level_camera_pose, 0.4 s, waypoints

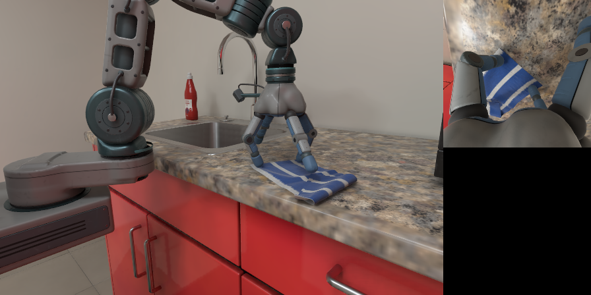R 121 168 598, 1 100 0, 97 -1 26, 79, tips 0 -48 157, 124 0 138, 0 50 157, -124 0 138. Camera 1096, -1 23 97, 100 3 0
R530542400501600500597499526079t500500500i500500500m500500500r500500500

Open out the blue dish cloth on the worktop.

R526543391500600499600500496079t500499500m500498500
